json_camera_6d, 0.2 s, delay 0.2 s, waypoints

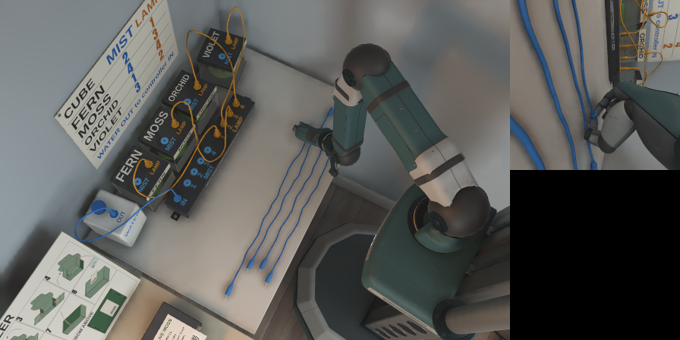R 173 -130 1516, 17 -29 94, -95 -31 7, 2, tips 17 34 106, 18 57 108, 7 44 69. Base. Camera 1361, 2 -37 -93
{"arm": {"position": [0.173, -0.130, 1.516], "rotation": [-0.269, 0.906, 0.328, -0.949, -0.308, 0.071], "gripper": 0.002, "thumb": [0.017, 0.034, 0.106], "index": [0.018, 0.057, 0.108], "middle": [0.007, 0.044, 0.069]}, "base": [0.000, 0.000, 0.000]}

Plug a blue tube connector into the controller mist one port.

{"arm": {"position": [0.173, -0.135, 1.502], "rotation": [-0.264, 0.908, 0.326, -0.950, -0.302, 0.074], "gripper": 0.000, "thumb": [0.019, 0.048, 0.099], "index": [0.022, 0.043, 0.099], "middle": [0.007, 0.044, 0.065]}, "base": [0.000, 0.000, 0.000]}
